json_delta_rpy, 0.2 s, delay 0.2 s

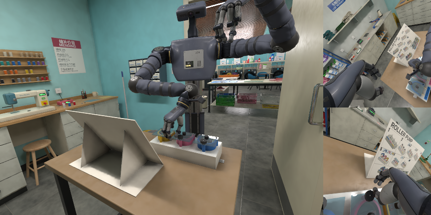R 508 -100 116, 2 0 -100, 60 -80 1, 14, tips 18 43 119, 24 72 125, 6 73 126, -10 40 66, -22 39 60. L 571 98 502, 0 0 -100, -65 76 1, 25, tips 15 -27 124, 24 -67 125, 6 -66 125, -10 -40 66, -21 -39 59. Base. Camera 1137 -19 415, -95 -20 -25, -19 98 -7

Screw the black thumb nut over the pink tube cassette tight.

{"right": {"position": {"x": -0.4, "y": 1.0, "z": 0.0}, "grip": 0.49, "thumb": {"thumb_x": -2.7, "thumb_y": -9.1, "thumb_z": 0.1}}, "left": {"position": {"x": -0.4, "y": 1.3, "z": 0.1}}, "base": {"forward": -0.2, "left": 0.0, "turn_left": 0.1}}
